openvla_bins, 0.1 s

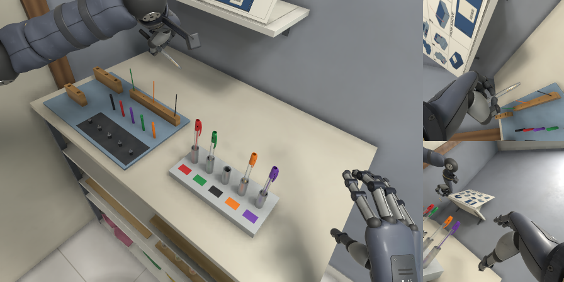R 227 112 432, -10 -37 93, 4 -93 -36, 96, tips 15 -12 123, 21 106 124, 4 106 125, -13 107 122, -28 104 102. L -132 -231 635, -42 37 83, -45 71 -54, 0, tips 19 -35 107, 19 -53 108, 7 -44 64, -10 -42 57, -22 -42 52. Base. Camera 553, 8 -68 -72

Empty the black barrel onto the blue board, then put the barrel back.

128 128 128 128 128 128 255 128 128 128 128 128 128 128 128 128 128 128 128 128 128 128 121 124 135 128 125 115 1 128 128 128 128 128 128 128 128 128 128 128 128 128 128 128 128 128 128
